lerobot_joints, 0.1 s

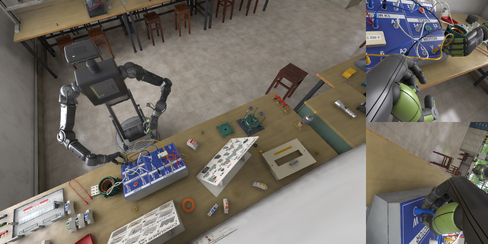R joints 48 33 -50 77 99 -60 -140, 577 -83 863, 69 48 -54, -67 71 -23, 2, tips 14 42 123, 21 61 126, 3 57 127, -13 50 122, -28 53 109. L joints 11 47 -15 118 81 -56 33, 412 132 926, -19 -77 -61, -97 23 3, 12, tips 18 -28 106, 17 -66 108, 7 -43 74, -10 -40 66, -21 -39 60. Torso joints 411. Base. Camera 1095 178 2018, -47 19 -86, 44 90 -4
{"right_j1.pos": 48.1, "right_j2.pos": 32.7, "right_j3.pos": -49.7, "right_j4.pos": 77.3, "right_j5.pos": 98.7, "right_j6.pos": -60.2, "right_j7.pos": -140.0, "right_grip.pos": 2, "right_thumb_x.pos": 13.7, "right_thumb_y.pos": 42.5, "right_thumb_z.pos": 123.0, "right_index_x.pos": 20.5, "right_index_y.pos": 61.3, "right_index_z.pos": 125.6, "right_middle_x.pos": 2.7, "right_middle_y.pos": 56.9, "right_middle_z.pos": 126.6, "right_ring_x.pos": -12.8, "right_ring_y.pos": 50.2, "right_ring_z.pos": 121.8, "right_little_x.pos": -27.8, "right_little_y.pos": 52.7, "right_little_z.pos": 108.8, "left_j1.pos": 10.8, "left_j2.pos": 47.3, "left_j3.pos": -14.8, "left_j4.pos": 118.3, "left_j5.pos": 81.4, "left_j6.pos": -55.5, "left_j7.pos": 33.2, "left_grip.pos": 12, "left_thumb_x.pos": 17.6, "left_thumb_y.pos": -28.3, "left_thumb_z.pos": 106.0, "left_index_x.pos": 17.3, "left_index_y.pos": -66.5, "left_index_z.pos": 107.6, "left_middle_x.pos": 6.5, "left_middle_y.pos": -43.5, "left_middle_z.pos": 73.7, "left_ring_x.pos": -9.9, "left_ring_y.pos": -39.8, "left_ring_z.pos": 66.5, "left_little_x.pos": -21.4, "left_little_y.pos": -38.8, "left_little_z.pos": 59.8, "t1.pos": 410.9, "forward.pos": 0.0, "left.pos": 0.0, "turn_left.pos": 0.0}

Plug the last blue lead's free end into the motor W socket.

{"right_j1.pos": 48.1, "right_j2.pos": 32.6, "right_j3.pos": -49.7, "right_j4.pos": 77.2, "right_j5.pos": 98.7, "right_j6.pos": -60.2, "right_j7.pos": -140.1, "right_grip.pos": 0, "right_thumb_x.pos": 16.8, "right_thumb_y.pos": 57.5, "right_thumb_z.pos": 117.0, "right_index_x.pos": 20.5, "right_index_y.pos": 48.3, "right_index_z.pos": 121.6, "right_middle_x.pos": 4.5, "right_middle_y.pos": 48.1, "right_middle_z.pos": 121.8, "right_ring_x.pos": -12.8, "right_ring_y.pos": 52.2, "right_ring_z.pos": 121.8, "right_little_x.pos": -27.8, "right_little_y.pos": 53.7, "right_little_z.pos": 109.8, "left_j1.pos": 10.7, "left_j2.pos": 47.3, "left_j3.pos": -14.8, "left_j4.pos": 118.3, "left_j5.pos": 81.4, "left_j6.pos": -55.5, "left_j7.pos": 33.2, "left_grip.pos": 12, "left_thumb_x.pos": 17.5, "left_thumb_y.pos": -28.2, "left_thumb_z.pos": 106.0, "left_index_x.pos": 17.0, "left_index_y.pos": -66.3, "left_index_z.pos": 107.5, "left_middle_x.pos": 6.5, "left_middle_y.pos": -43.5, "left_middle_z.pos": 73.8, "left_ring_x.pos": -9.9, "left_ring_y.pos": -39.8, "left_ring_z.pos": 66.5, "left_little_x.pos": -21.2, "left_little_y.pos": -38.8, "left_little_z.pos": 60.0, "t1.pos": 410.9, "forward.pos": -0.3, "left.pos": 0.0, "turn_left.pos": 0.0}
